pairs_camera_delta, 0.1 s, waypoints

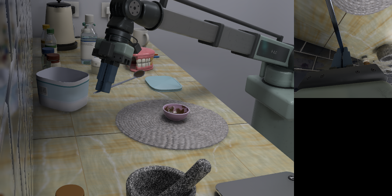R -115 -28 965, -27 96 -1, 88 24 -41, 8. Camera 1397, 6 -93 -37

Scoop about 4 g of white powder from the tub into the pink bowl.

position x=-9 y=-24 z=-8 rotation rx=-3.9 ry=-8.1 rz=-0.7 grip=-8
